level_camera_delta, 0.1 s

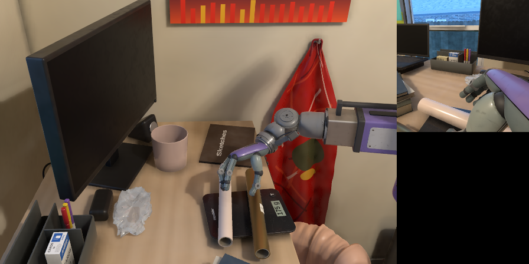R 105 606 749, -17 73 -66, -97 -26 -4, 56, tips 15 12 122, 21 83 123, 4 83 123, -13 83 120, -27 84 106. Camera 699, 0 51 86, 100 0 0

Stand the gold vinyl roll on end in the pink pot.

R535507484497500500501t500500500i500500500r500500500l500500500
